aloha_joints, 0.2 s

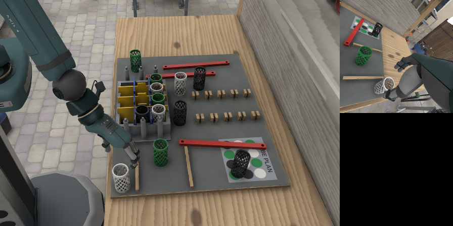R joints 47 20 131 -7 1, 389 -337 150, 0 1 -100, 67 -74 0, 71, tips 15 4 124, 23 90 125, 6 89 125. Torso joints 719. Base. Camera 372 -868 843, 19 67 -71, 97 -26 2
[0.829, 0.347, 2.280, -0.128, 0.010, 0.74, 0.015, 0.004, 0.124, 0.023, 0.090, 0.125, 0.006, 0.089, 0.125, 0.719, 0.000, 0.000, 0.000]

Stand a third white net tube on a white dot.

[0.858, 0.403, 2.272, -0.177, 0.000, 0.74, 0.015, 0.004, 0.124, 0.023, 0.090, 0.125, 0.006, 0.090, 0.126, 0.719, 0.000, 0.000, 0.000]
